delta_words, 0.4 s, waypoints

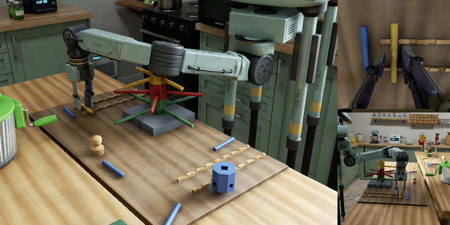R -314 576 1311, 0 100 0, 78 0 63, 30. Base. Camera 621, 0 43 90, 100 1 0

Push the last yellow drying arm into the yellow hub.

R down 6 tipaway 0 close 8 B500500500
